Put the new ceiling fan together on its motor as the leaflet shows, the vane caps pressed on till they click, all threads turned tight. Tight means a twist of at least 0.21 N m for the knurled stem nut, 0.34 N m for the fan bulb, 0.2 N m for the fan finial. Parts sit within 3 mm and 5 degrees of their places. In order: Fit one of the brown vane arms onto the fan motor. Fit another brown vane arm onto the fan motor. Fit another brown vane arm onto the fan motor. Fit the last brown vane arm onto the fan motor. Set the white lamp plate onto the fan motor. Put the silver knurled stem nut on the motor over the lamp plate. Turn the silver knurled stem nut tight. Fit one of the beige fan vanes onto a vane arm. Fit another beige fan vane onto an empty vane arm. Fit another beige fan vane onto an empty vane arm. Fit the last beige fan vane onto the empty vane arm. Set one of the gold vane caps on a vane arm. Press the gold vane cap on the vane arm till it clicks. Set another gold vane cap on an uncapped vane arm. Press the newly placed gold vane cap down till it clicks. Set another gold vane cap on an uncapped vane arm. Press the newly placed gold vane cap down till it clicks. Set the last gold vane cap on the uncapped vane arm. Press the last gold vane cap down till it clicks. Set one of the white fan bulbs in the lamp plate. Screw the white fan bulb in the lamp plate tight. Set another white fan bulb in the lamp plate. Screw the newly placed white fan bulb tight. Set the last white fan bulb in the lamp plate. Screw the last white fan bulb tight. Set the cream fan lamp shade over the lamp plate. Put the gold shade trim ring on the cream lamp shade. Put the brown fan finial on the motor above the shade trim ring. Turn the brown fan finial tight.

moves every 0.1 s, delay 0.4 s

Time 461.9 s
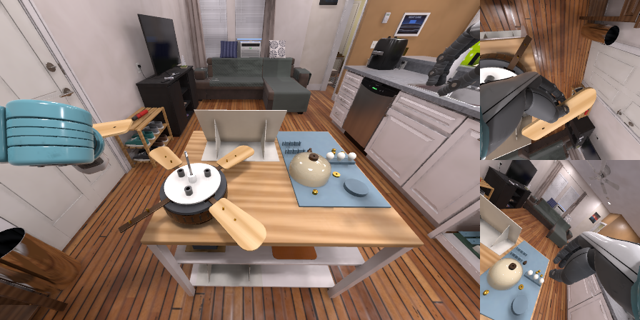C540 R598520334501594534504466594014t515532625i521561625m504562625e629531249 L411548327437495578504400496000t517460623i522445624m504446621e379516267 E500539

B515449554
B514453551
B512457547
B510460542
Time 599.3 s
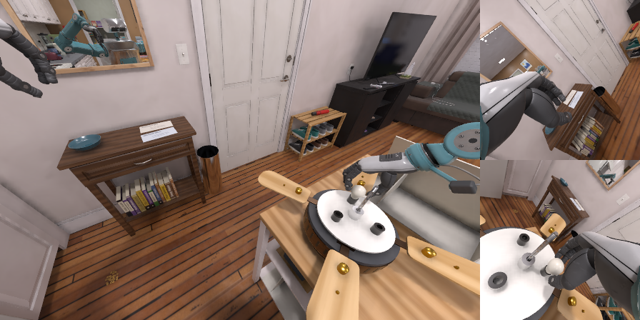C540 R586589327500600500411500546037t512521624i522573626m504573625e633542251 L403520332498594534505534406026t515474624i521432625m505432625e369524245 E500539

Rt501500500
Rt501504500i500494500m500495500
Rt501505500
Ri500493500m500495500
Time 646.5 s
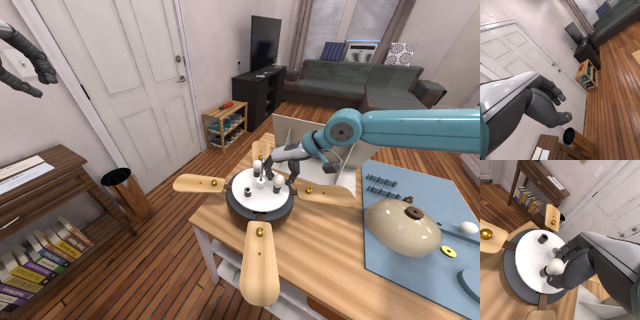C540 R530588336499600500413500549037t515521624i521573626m504572625e608524284 L403520332498594534505534406026t515474624i521432625m505432625e369524245 E500539

R500500500500501500500t500499500i500499499m500494500
R500500500500509500500t501504499i500495499m500499499
R500501500500522500500t501508498i500492498m500498498
R501500499500531499500t501513497i500490498m500497498e494482498
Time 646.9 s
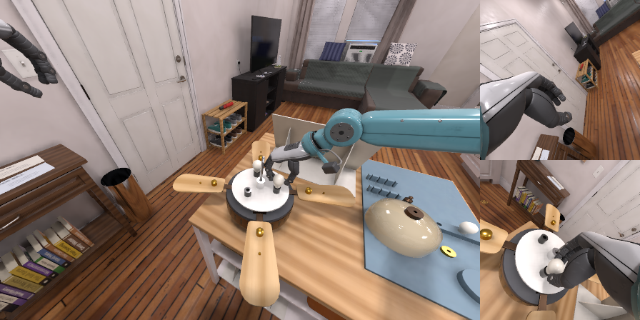C540 R530588336499600500413499549031t515523624i521569626m504568626e608524284 L403520332498594534505534406026t515474624i521432625m505432625e369524245 E500539

R500500499500535499500
R500500499500536500500
R500499499500540501500t503510498
R500499500500547500500e474491514
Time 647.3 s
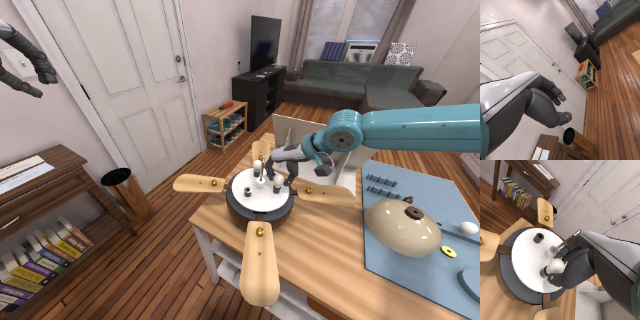C540 R530588336500600500425500566029t515524624i521568626m504567625e607521283 L403520332498594534505534406026t515474624i521432625m505432625e369524245 E500539

R499499500500553500500
R499499500500556500500e455490520
R499499500500556500500
R499499500499556500500e450500518
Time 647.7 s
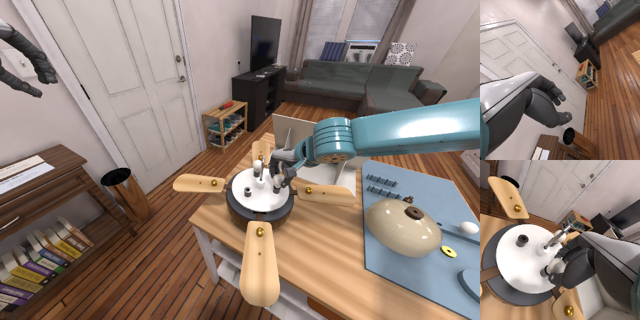C540 R530588336499600499471500596028t514525624i522568626m504567625e603516285 L403519332498594534505534406026t515474624i521432625m505432625e369524245 E500539

R499500500499557500500
R499499501500557500500e455509513
R499499500499553500500
R499499500499545500500
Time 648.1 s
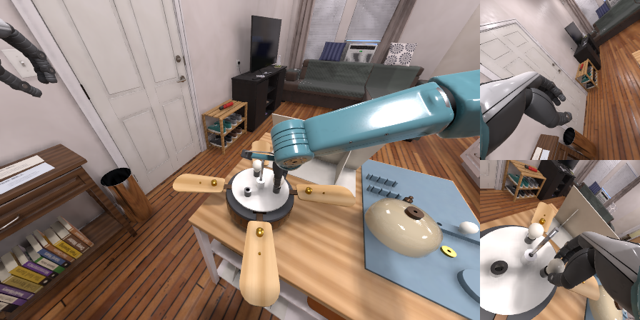C540 R530588336499600500558501582028t515525624i522568626m504567625e580513294 L403519332498594534505534406026t515474624i521432625m505432625e369524245 E500539

R499499500499532500500
R499499500500516500500
hold
hold
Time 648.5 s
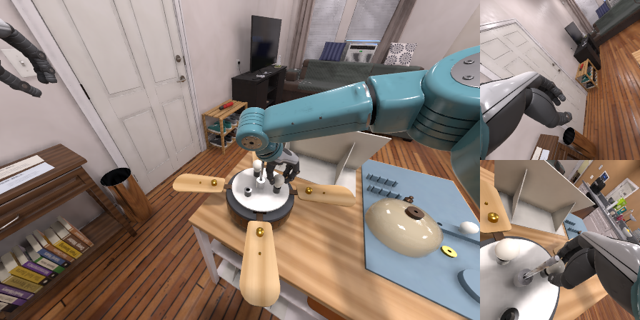C540 R530588336500600500598500520028t514524624i522568626m504567625e565518299 L403519332498594534505534406026t515474624i521432625m505432625e369524245 E500539

Rt503509498i499493498m500498499
R499499500499497500500t501503500i499497500m500499500
R499499500500486500500t500499500i500501500m500501500e505492497
R499499500500473501500i500501500m500501500
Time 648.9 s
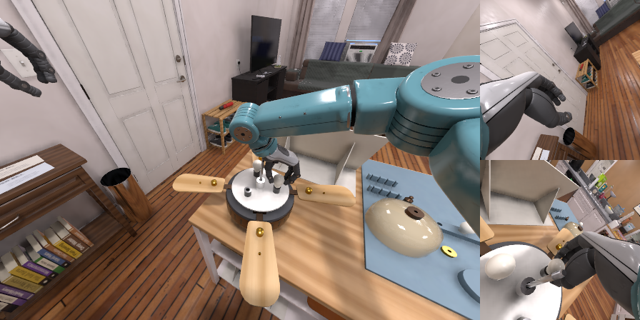C540 R530588336500600500600500506028t514525624i522568626m504567625e563519299 L403519332498594534505534406026t515474624i521432625m505432625e369524245 E500539

R500499500500459501500t500498500i501501500m500502500
R500500500500449500500t500497500i500501500m500502500e533488491
R500500500500445500500t500497500i500502500m500503500
R501500499500444500500e544492485
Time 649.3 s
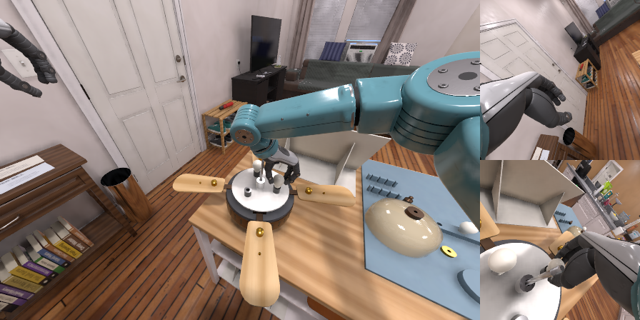C540 R529588336500600500598500520030t514524624i522570626m504568626e564518299 L403520332498594534505534406026t515474624i521432625m505432625e369525245 E500539

R501500499500444501500t500500499i500502500
R501500499500445501500t501501500m500501500
R501501500500445500500i499501499e546509480
R501501500500446500500
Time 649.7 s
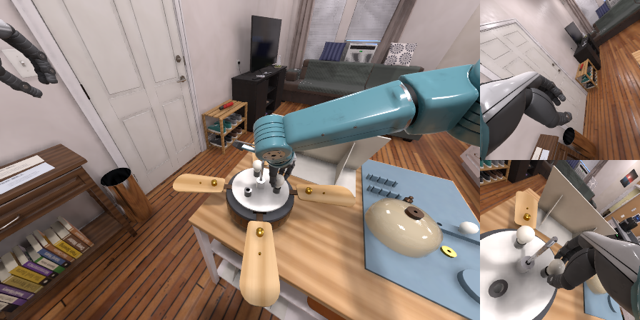C540 R530588336500600500550500587036t514521624i522572626m504571626e582513294 L403520332498594534505534406026t515474624i521432625m505432625e369524245 E500539

R501500500500453501500e525503484
R502501501500461501500
R501500502500465501500
R500500502500465500500i500499500e511521500
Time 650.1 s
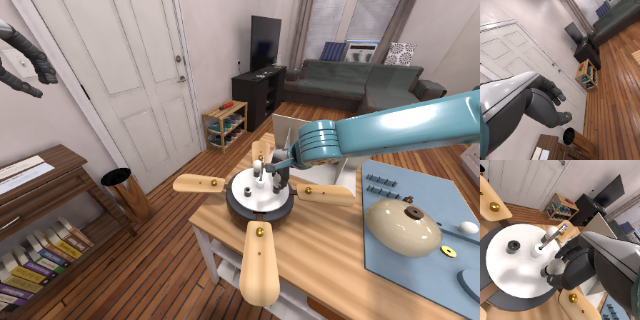C540 R529588336500600500471501596036t515521624i521573625m504572626e601516286 L403520332498594534505534406026t515474624i521432625m505432625e369524245 E500539

R500499502501466500500
R501500500501476501500
R500500499500489501500
R500500500
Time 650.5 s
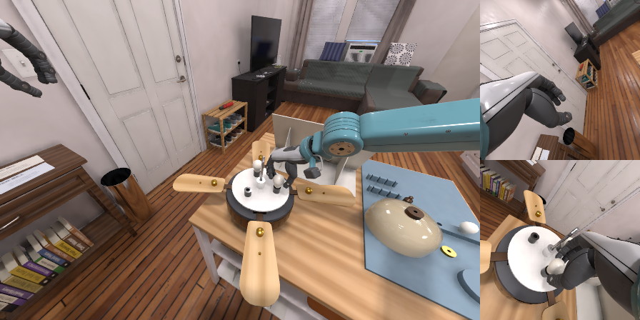C540 R530588336500600499430500571036t515522624i521573625m504572626e605517283 L403519332498594534505534406026t515474624i521432625m505432625e369524245 E500539

hold
Rt500501500m500498499
Rt500504500i500496500m500494499
R500501500500501499500m500495500
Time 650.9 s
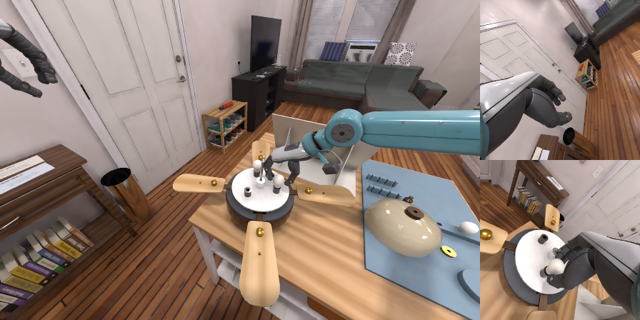C540 R530588336499600500413499549036t515522624i521572625m504572626e608525284 L403519332498594534505534406026t515474624i521432625m505432625e369524245 E500539

Rt500504500m500496500
R500500500500501500500t500501500i501500500m500501500
R500500499500511500500t501505499i500498499m500500499
R500500499500524500500t501509498i500495499m500498499e498486497
R500500499500532499500t501511497i499492498m500496499e499493499
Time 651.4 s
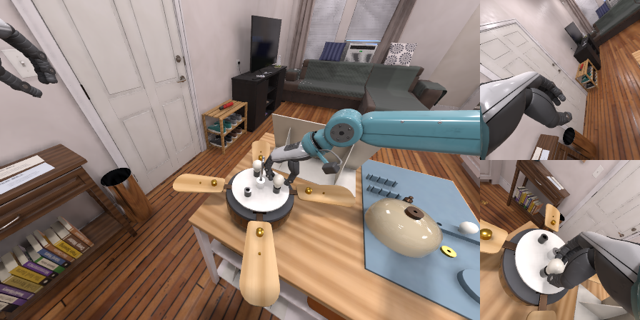C540 R530588336499600500413500550031t515523624i521570625m504568625e608525284 L403519332498594534505534406026t515474624i521432625m505432625e369524245 E500539

R500500499499536500500t501510498e499506504
R499500500500538500500m500495499e495514508 Le500501500
R499499501500544500500t502509498
R499499500500552500500
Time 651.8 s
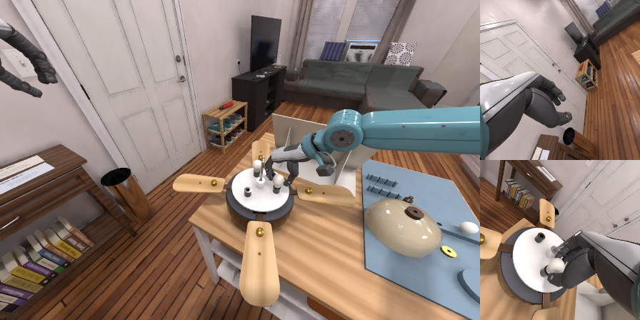C540 R530589336500600500426500568029t515525624i521570625m504569625e607521283 L403519332498594534505534406026t515474624i521432625m505432625e369524245 E500539

R499499500500556500500t502510498
R499499501500556500500e455494523
R500499501500556500500e451491520
R500499500500557499500
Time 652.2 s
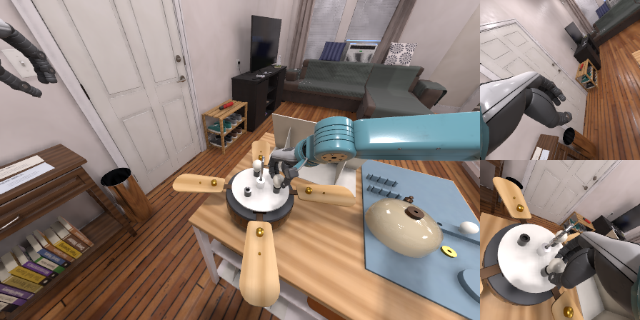C540 R530588336500600499478501598028t515525624i521569625m504567625e601524289 L403519332498594534505534406026t515474624i521432625m505432625e369524245 E500539

R499499500500557499500e451499514
R499499501499556500500e455497509
R500499500500549500500
R500499500500541500500e469497503
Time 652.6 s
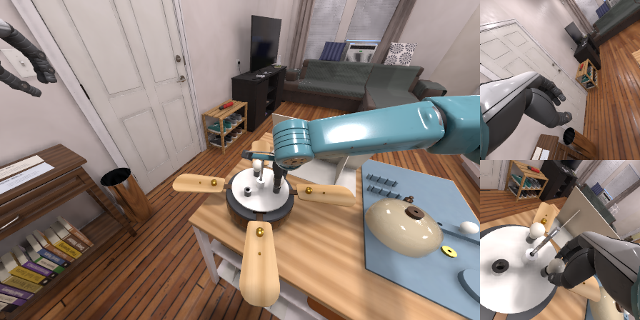C540 R530588336499600500556501583028t515525624i521569625m504567625e582522297 L403519332498594534505534406026t515474624i521432625m505432625e369524245 E500539

R500499500500525500500
R499499500500510500500
R500499500
hold
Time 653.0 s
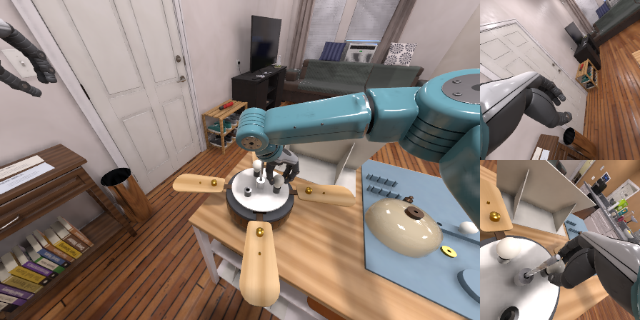C540 R530589336499600500596501529028t514525624i521569625m504567625e569523300 L403519332498594534505534406026t515474624i521432625m505432625e369524245 E500539

hold
hold
hold
R500498500
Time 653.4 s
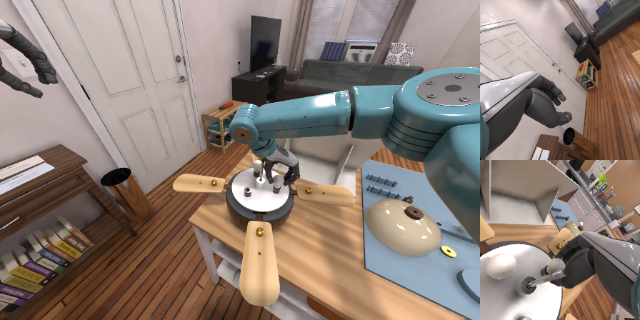C540 R529589336499600500600501506028t514525624i521569625m504567625e564522300 L403520332498594534505534406026t515474624i521432625m505432625e369524245 E500539

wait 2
Rt502507498i500496499m500498499
R500498500500498500500t500501500i500499500m500499500
R500498500500486500500t500499500i500501500m500501500
R500498500500472500500t500499500i500502500m500502500
R500499500500459500500t500498500i500502500m500502500e524487492
R500500500500450500500m500502500
R501500499500445500500i500501500e540490488
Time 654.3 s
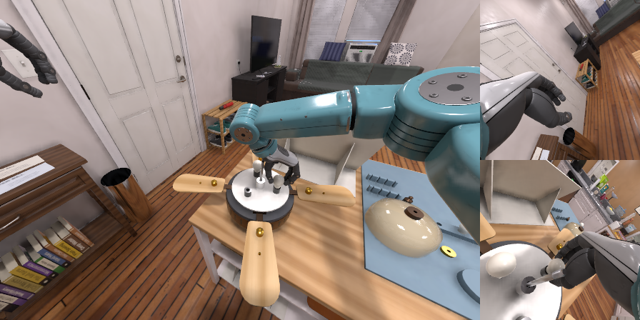C540 R530589336499600500599501515030t515524624i521570625m503568625e565521300 L403520332498594534505534406026t515474624i521432625m505432625e369524245 E500539

R501500499500444501500i500499500
R501500499500444501500m500502500e548499482
R500501499500445500500i500499500
R500500500500445500500e546506478
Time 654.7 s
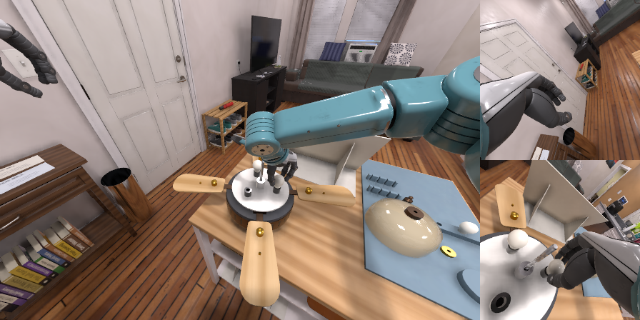C540 R529588336500600500574500567034t515522624i521572625m503570625e574517298 L403520332498594534505534406026t515474624i521432625m505432625e369524245 E500539

R501500500500446501500
R502500500500452501500e527502482
R501501501500460501500
R500500501500464500500
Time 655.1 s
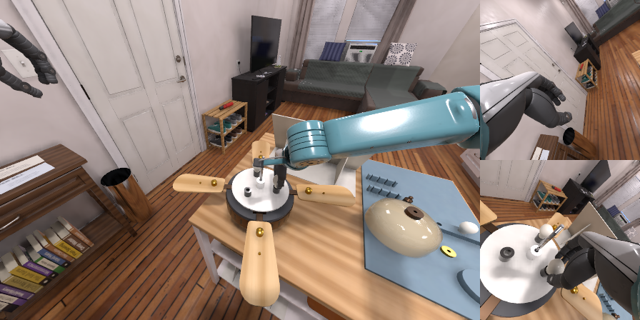C540 R529588336500600499491501600035t515522624i521571625m503572625e598517288 L403520332498594534505534406026t515474624i521432625m505432625e369524245 E500539

R501500501500464500500
R501500501500466501500
R500500501501477501500
hold
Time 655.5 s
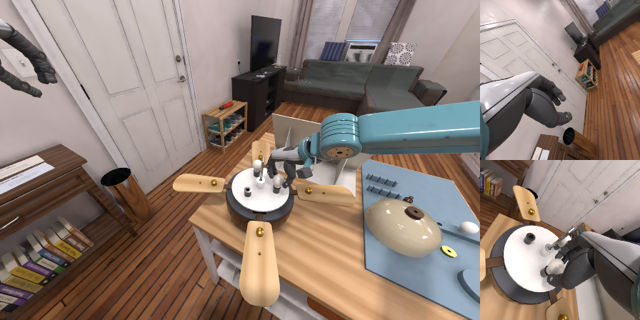C540 R530588336500600499434500575035t515522624i521571625m503572625e606519283 L403519332498594534505534406026t515474624i521432625m505432625e369524245 E500539

hold
hold
hold
hold
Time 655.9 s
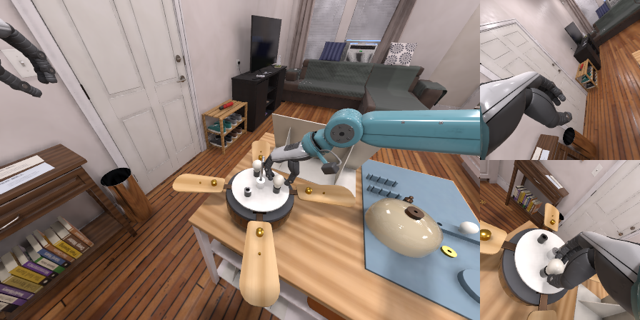C540 R530588336499600500413499549035t515522624i521571625m503572625e608525284 L403519332498594534505534406026t515474624i521432625m505432625e369524245 E500539

R500501499
R501502499
hold
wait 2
Rt500505500i500501500m501495500
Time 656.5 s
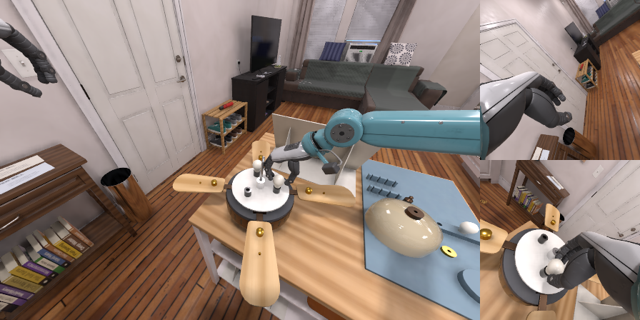C540 R530588336499600500413499549035t515522624i521571625m503572625e608525284 L403519332498594534505534406026t515474624i521432625m505432625e369524245 E500539

hold
Rm501495500
R500500500499503500500t501500500m500499500
R500500500499514500500t501504499i500497500m500498499e496485498
R499500500500526499500t501509498i500494499m500497498
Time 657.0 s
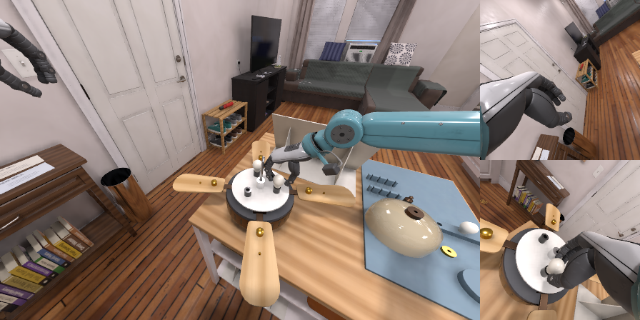C540 R530588336499600500413499549031t515524624i521572625m504569626e608525284 L403519332498594534505534406026t515474624i521432625m505432625e369524245 E500539

R499500499500533499500t501512497i500493499m500496498e494483499
R499499499500535500500
R499499500500537501500i499494499m500495499
R499499500500543500500i499493499e480491511
